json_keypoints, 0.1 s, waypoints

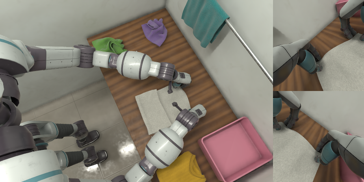R 742 -184 21, -2 0 -100, 100 4 -2, 22, tips 21 36 153, 30 78 155, 6 78 155. L 768 8 22, -1 1 -100, -98 22 1, 21, tips 20 -36 153, 29 -76 155, 6 -78 155. Base. Camera 346 -262 1148, 14 30 -94, 90 -43 0
{"right": {"points": [744.6, -184.0, 141.1, 721.4, -184.5, 21.5, 763.2, -183.0, 20.7], "thumb": [20.6, 35.8, 153.2], "index": [29.7, 78.0, 154.8], "middle": [5.9, 78.2, 154.6]}, "left": {"points": [768.4, 6.9, 141.8, 747.8, 12.1, 22.0, 787.5, 3.1, 21.7], "thumb": [20.5, -36.1, 153.4], "index": [29.5, -76.4, 155.0], "middle": [5.8, -78.0, 154.6]}, "base": [0.0, 0.0, 0.000]}

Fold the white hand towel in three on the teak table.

{"right": {"points": [743.8, -184.0, 138.1, 723.4, -184.6, 18.6, 756.8, -183.1, 17.6], "thumb": [21.5, 39.1, 153.2], "index": [29.7, 72.0, 154.8], "middle": [5.9, 73.2, 154.6]}, "left": {"points": [765.4, 8.2, 137.8, 749.7, 12.3, 17.9, 780.3, 5.5, 17.8], "thumb": [21.5, -41.1, 153.4], "index": [29.5, -70.4, 155.0], "middle": [5.8, -73.6, 154.7]}, "base": [0.1, 0.1, 0.000]}
